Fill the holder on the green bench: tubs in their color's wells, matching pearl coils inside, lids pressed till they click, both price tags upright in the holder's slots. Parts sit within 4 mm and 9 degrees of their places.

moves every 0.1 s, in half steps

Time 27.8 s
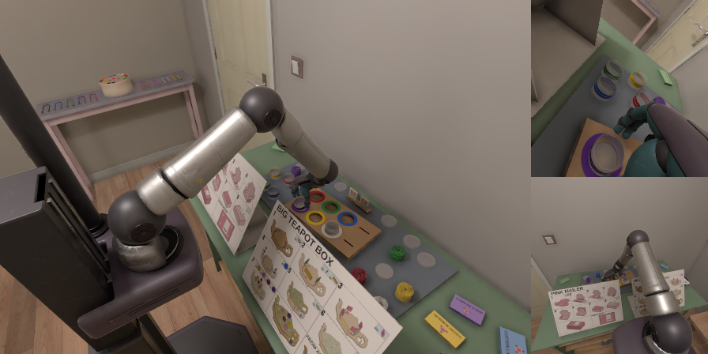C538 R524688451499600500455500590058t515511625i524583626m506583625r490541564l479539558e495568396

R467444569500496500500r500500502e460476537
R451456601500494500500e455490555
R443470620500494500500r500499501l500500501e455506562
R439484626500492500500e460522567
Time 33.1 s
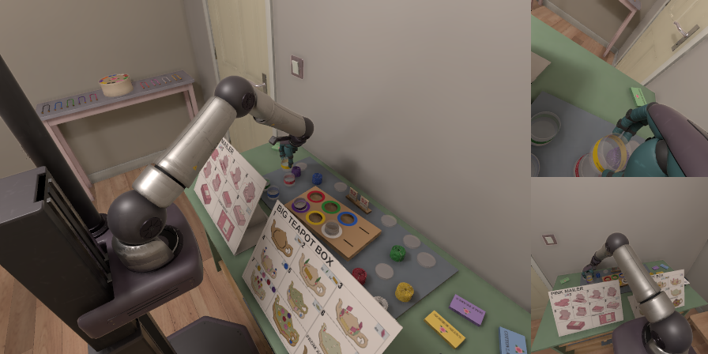C538 R514673491500600500464500593042t515518624i524576625m506574625r490541557l478541552e480568414

R534498413502454501500e542510467
R534498413500454500500r500501499
R534498413499454502500
R533498415499454502500
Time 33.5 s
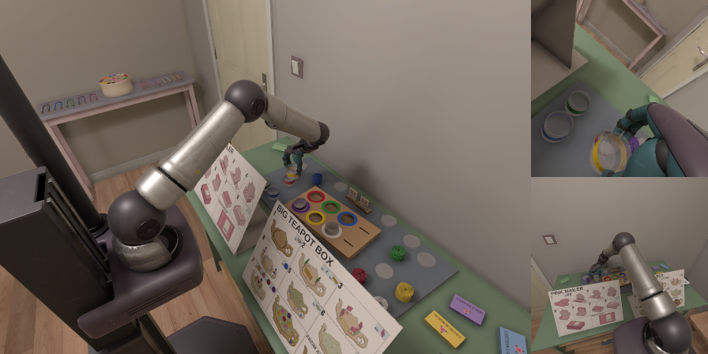C538 R519673478500600500441500581042t515518624i524576625m506574625r490542556l478542551e486569409

R533498415499454502500
R533498415500454500500
R533500410500454500500
R534498409500454500500
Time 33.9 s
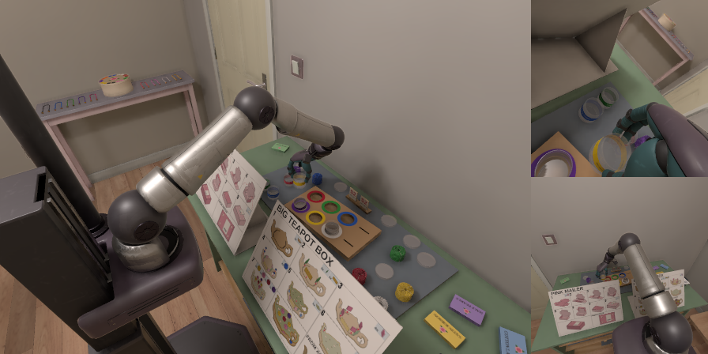C538 R525673464500600500422500562042t515518624i524576625m506574625r490543556l478542551e492572404

R535498407499454502500e523520481
R539498405500454500500
R541504397500454500500
R543510393500454500500
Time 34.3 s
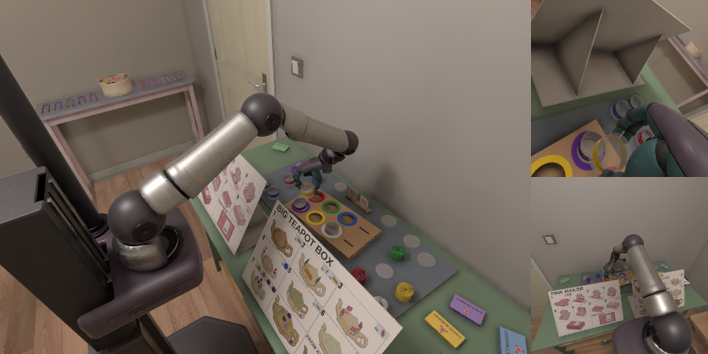C538 R531673449500600500408500540042t515518624i524576625m506574625r490543556l478542551e496574400

R535536407499462502500
R526558430499470502500
R512568459498482499500
R506558481
